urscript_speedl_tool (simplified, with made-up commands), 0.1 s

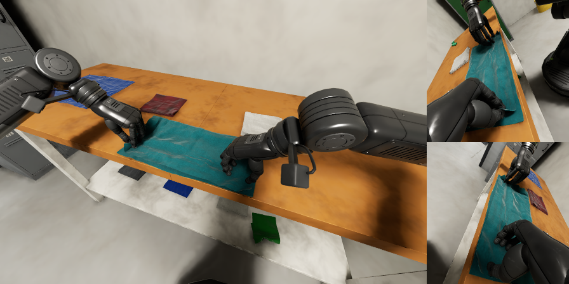R 78 315 213, 3 100 -1, -85 3 52, 39, tips 15 21 124, 21 72 125, 4 77 126, -12 73 122, -28 74 109. L -231 316 320, 0 100 0, -100 0 8, 0, tips 15 -42 124, 22 -52 126, 3 -47 126, -12 -47 121, -27 -49 110. Head -10 30. Camera 1212, 3 69 73, 100 -4 0

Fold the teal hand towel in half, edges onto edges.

right: speedl(in_tool([-0.020, -0.072, 0.008, 0.00, 0.00, 0.00]), a=5)
right: rq_move(183)
right: set_thumb([0.000, 0.000, 0.000])
right: set_index([0.000, 0.000, 0.000])
right: set_middle([0.000, -0.015, 0.003])
right: set_ring([0.000, 0.000, 0.000])
right: set_little([0.000, 0.000, 0.000])
left: speedl(in_tool([0.000, 0.000, 0.000, 0.00, 0.00, 0.00]), a=5)
left: rq_move(255)
left: set_thumb([0.000, 0.000, 0.000])
left: set_index([0.000, 0.000, 0.000])
left: set_middle([0.000, 0.000, 0.000])
left: set_ring([0.000, 0.000, 0.000])
left: set_little([0.000, 0.000, 0.000])
set_head([0.00, 0.00])
